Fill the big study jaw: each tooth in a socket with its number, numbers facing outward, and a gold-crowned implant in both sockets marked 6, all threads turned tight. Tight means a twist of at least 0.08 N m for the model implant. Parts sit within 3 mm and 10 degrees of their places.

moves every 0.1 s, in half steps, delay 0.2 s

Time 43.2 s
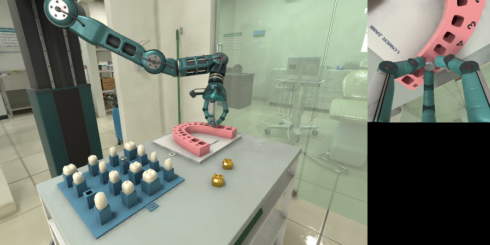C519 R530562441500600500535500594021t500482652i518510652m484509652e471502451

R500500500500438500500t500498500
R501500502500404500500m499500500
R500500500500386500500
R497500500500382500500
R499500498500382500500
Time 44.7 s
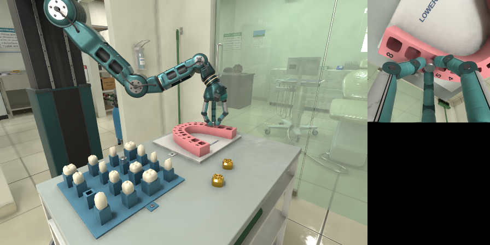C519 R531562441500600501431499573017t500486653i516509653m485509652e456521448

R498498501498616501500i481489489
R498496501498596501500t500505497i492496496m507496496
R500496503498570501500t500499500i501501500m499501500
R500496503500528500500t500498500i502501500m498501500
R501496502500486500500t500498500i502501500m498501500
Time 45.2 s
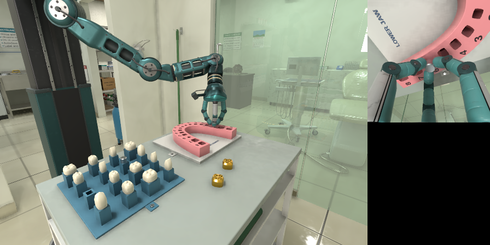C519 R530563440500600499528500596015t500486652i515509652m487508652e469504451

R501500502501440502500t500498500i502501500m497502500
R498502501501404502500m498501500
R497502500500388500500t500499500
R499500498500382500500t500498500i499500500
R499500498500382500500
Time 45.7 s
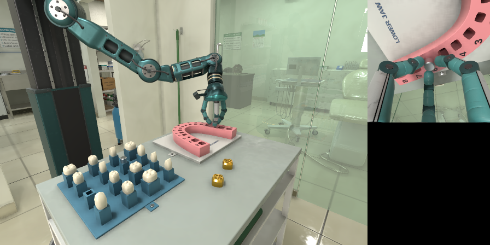C519 R531563441500600500479500598021t500482652i518510653m484509652e460516450

R499500498500386500500t500501500i498499500m500500501
R500500497499404498500t500505500i496497500m503498501
R500500497500430497500
R500500500502472499500t500505500i495497500m504497500
R500500500500516500500t500505500i500500499m500500499
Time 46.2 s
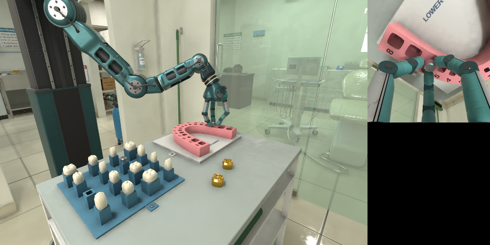C519 R531562441500600499407500536018t500484652i516509653m485509653e451525445

R500502500501560502500t500501499i496498498m504498498
R498502501501596502500t500507496i487493493m513493493
R498502501500614500500t500513492i480488488m520489488
R500500503500620500500t500516491i477487485m522487486
R500500503498620501500
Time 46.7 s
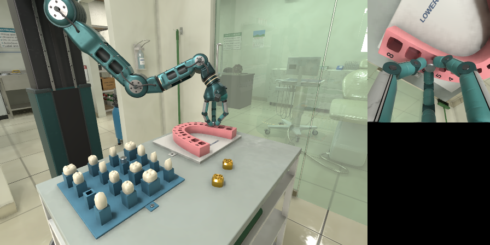C519 R530562441500600501431499572014t500487652i514508653m486508652e456521448

R500500503498618501500t500513493i480489488m518490489
R500498503498598501500t500505497i491495496m508496496
R501498504498570501500t500499500i500500501m499500500
R502498503498528501500t500499500i501501500m499501500
R502498503500488500500t500499500i501501500m498501500
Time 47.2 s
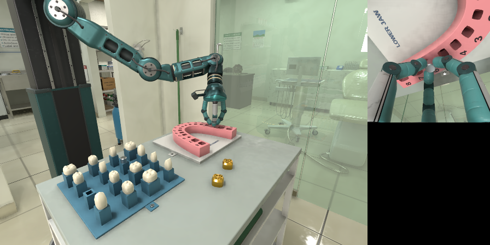C519 R530563440500600500523500597014t500487652i515508653m487508652e469504451

R501500502500442500500t500499500i501501499m498501500
R500502503500404500500t500499499i501501499m498501500
R498500501500386500500t500499499
R499500498500382500500
R499500496500382500500
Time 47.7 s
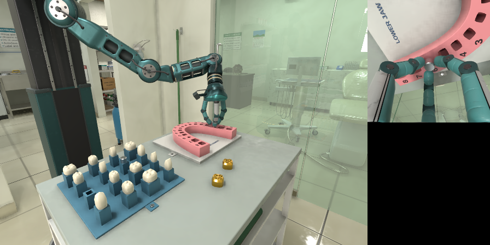C519 R531563441500600500469500595021t500483652i517510652m484509652e460516450

R498500497500384500500t500500501i499499500m501500500
R499500498500404500500t500503501i496498500m504498500
R500500497500432500500
R500502500502474499500t500505500i496498500m504498500
R500502500502514499500t500505500i500500499m499500500
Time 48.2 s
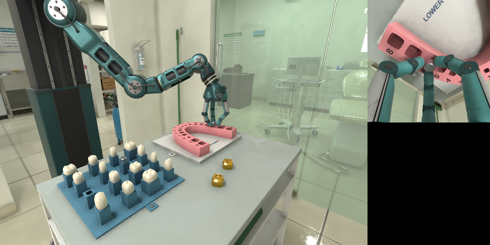C519 R531562441500600500405500531017t500485652i516509653m485508653e451525445

R499502498500560500500t500501500i497498499m503498499
R497502500501598502500t500507496i488493494m512493494
R498502501500614500500t500513492i481489489m520489488
R501500502498616501500t500517490i479488487m523487485
R501500502498618501500i479488487
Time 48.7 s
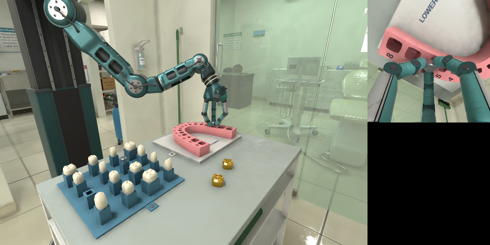C519 R530563441500600501431499573014t500487653i514508652m486508653e456521448

R501500502498616501500t500514493i482490490m518490489
R501498502498596501500t500506497i492496496m508496496
R502498503498572501500t500499500i501500500m499500500
R502498503500542500500t500499500m499501500
R501498502t500499500i501501500m498501500
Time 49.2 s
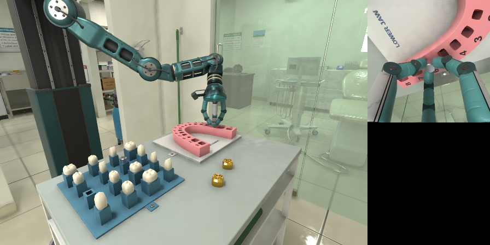C519 R530563440500600500523500597014t500486652i514508652m487508652e470504451

Rt500499500i501501500m498501500
Rt500498499i502501499m498501500
hold
hold
R499500498500490500500i499499500
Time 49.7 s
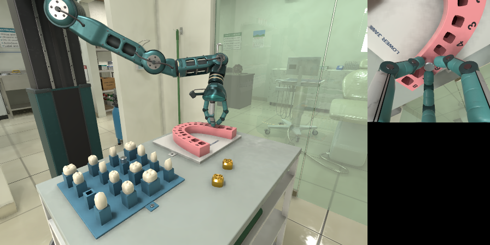C519 R530563441500600500535500594021t500482652i517510652m484509652e471502451

R499500498500474500500t500499500
R500502500500440500500t500498501i500500501m499501500
R500500500500406500500
R500500500500388500500
R500500500500384500500
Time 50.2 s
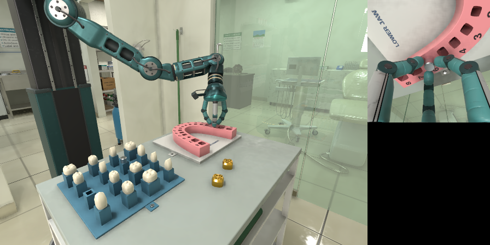C519 R531563441500600500492500600023t500481653i517510652m483510652e464512451

R499500498500382500500
R499500498499384498500t500502500i499499500m501500500
R499500498499402498500t500506500i495497500m504498500
R499500498500426500500
R501502502502468499500t500506500i495497500m504498500
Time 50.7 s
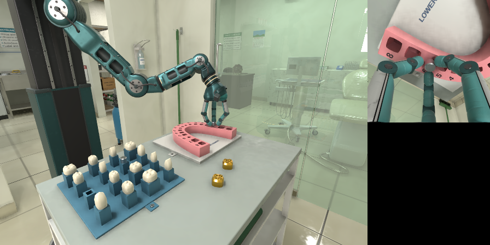C519 R531562441500600499410500543020t500483653i516509653m484509652e452525446

R500502500502510499500i500500499m500500499
R500502500500556500500t500505497i492495495m507496496
R500502500501594502500t500511493i483490490m516491491
R498502501500612500500t500517489i477487485m522487486
R500500503498618501500t500516491m521488487
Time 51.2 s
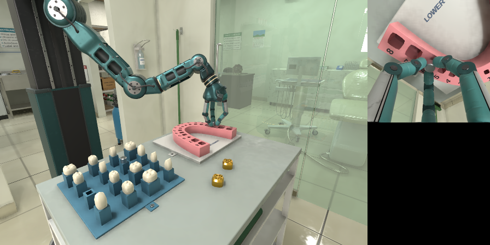C519 R530563441500600501422500562014t500487652i514508652m486508652e453523447

R500498503498620501500
R501498502500618500500t500514492i480489488m518490489
R501498502498600501500t500507497i491495496m509495496
R502498503498574501500t500499500i500500501m499500500
Rt500499500i501500500
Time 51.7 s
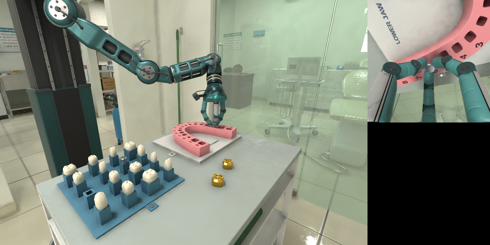C519 R530563440500600500522500598014t500487652i514508653m486508652e467507451

R501498502500492500500t500499499i501501499m498501499
R501500502500444500500t500499499i501501499m498501500
R501500502500406500500t500499499i501501499m498501500
R500500500500388500500
R499500498500384500500
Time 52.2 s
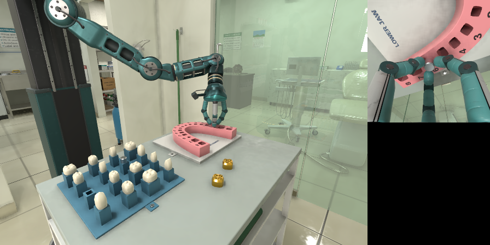C519 R531563441500600500492500600020t500483652i517510652m484509651e464512451

R498500497500384500500
R498500497500382500500t500499501m499501501
R500500497499402498500t500503501i497498501m502499501
R502500499499428498500m503498501
R500502500500468500500t500505500i496498500m504498500
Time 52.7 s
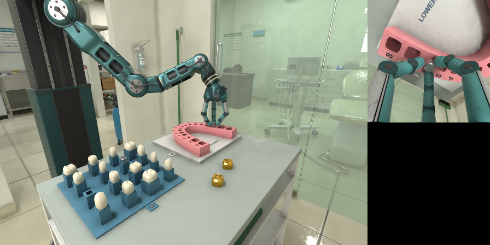C519 R531562441500600500410500543020t500483652i517510652m484510652e452525446

R499502498502510499500t500505500i499500500m501500500
R497502500503556500500t500501500i497499499m502499499
R497502500501594502500t500507496i489494494m511494494
R498502501498614501500t500513492i481489489m519489489
R498502501498618501500t500517490i477487486m522487486
